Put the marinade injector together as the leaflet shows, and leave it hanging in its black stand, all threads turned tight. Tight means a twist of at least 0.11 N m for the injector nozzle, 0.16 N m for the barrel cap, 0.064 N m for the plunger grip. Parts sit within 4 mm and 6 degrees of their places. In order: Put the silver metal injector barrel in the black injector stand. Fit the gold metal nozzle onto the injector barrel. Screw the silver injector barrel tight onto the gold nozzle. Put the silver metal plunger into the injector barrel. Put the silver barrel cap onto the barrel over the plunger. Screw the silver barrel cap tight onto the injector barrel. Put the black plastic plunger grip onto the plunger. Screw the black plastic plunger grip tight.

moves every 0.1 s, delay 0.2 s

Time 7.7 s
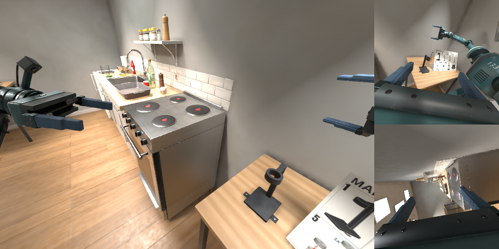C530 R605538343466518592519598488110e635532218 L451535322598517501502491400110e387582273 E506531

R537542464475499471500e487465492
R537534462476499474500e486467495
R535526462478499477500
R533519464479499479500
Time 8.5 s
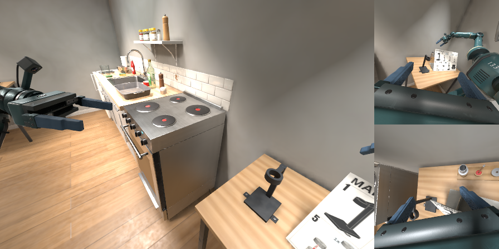C530 R636570312511585551578524442110e623501212 L451535322598517501502491400110e387582273 E506531

R514500483490500492500
R510500487493500494500
R506499492496500497500
R502500497498500499500
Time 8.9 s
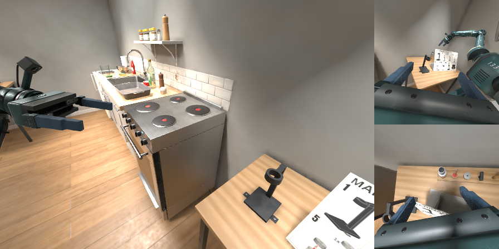C530 R644570303524590536580503440110e619496213 L451535322598517501502491400110e387582273 E506531

R501500500
hold
hold
hold
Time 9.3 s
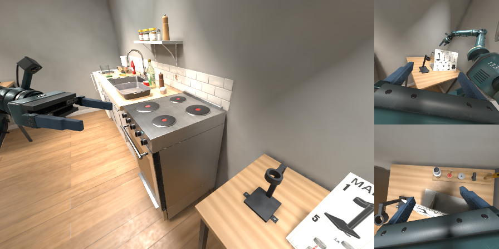C530 R645570302525591534580500440110e619496214 L451535322598517501502491400110e387582273 E506531

E487500
E462501
E428501
E396502
E374502
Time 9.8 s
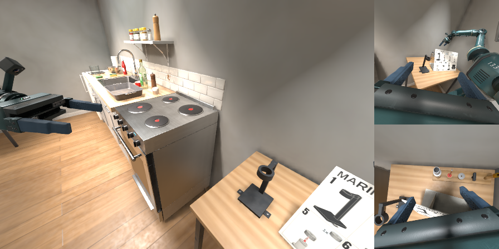C531 R634570320521591537587500451110e620496229 L439535315598517513515491402110e382582257 E498531

E365502
E370502
E390501
E422501
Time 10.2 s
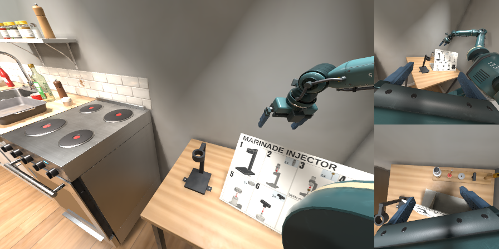C531 R576570371501591542600500497110e606496284 L406535276580517557559491420110e382582199 E471531

hold
hold
hold
hold
